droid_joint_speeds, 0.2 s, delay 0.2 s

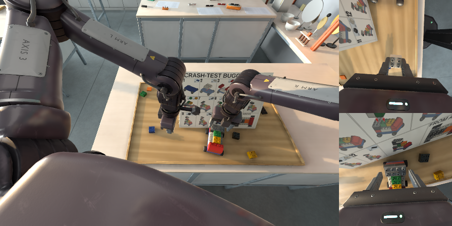R joints 96 16 -118 85 -64 8 151, 503 -64 106, 0 0 -100, 16 -99 0, 74. L joints 114 36 -124 124 -63 5 -87, 376 137 167, 0 0 -100, -99 -16 0, 31. Torso joints 886. Base. Head 24 56. Camera 122 29 685, 51 23 -83, 40 -92 0

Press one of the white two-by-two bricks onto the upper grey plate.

[0.01, 0.01, 0.00, 0.01, -0.01, 0.00, 0.01, 0.66, 0.00, 0.00, 0.00, 0.01, 0.00, 0.00, 0.01, 0.83, 0.000, 0.000, 0.000, 0.00, 0.00, 0.00]
